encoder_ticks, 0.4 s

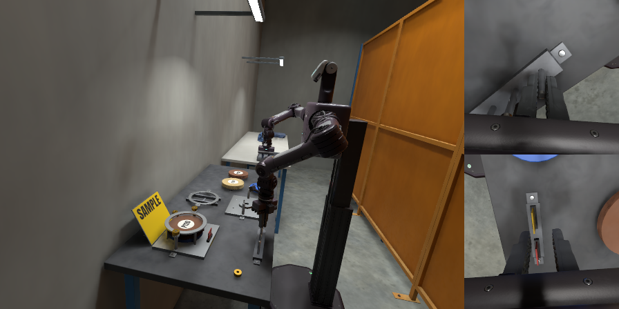R joints 105 75 -124 127 -72 -9 50, 337 -301 156, 0 0 -100, 100 0 0, 25. L joints 67 85 -105 119 -56 -19 73, 294 363 59, 0 0 -100, -71 -71 0, 9. Torso joints 867. Base. Camera 281 1320 624, 18 -95 -25, -98 -20 7
3242,2904,635,3497,1231,1948,2611,25,2810,3020,852,3396,1408,1835,2873,9,867,0,0,2048

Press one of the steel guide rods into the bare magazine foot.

3252,2907,637,3502,1222,1954,2614,25,2882,3088,933,3490,1255,1888,2932,0,862,0,0,2048
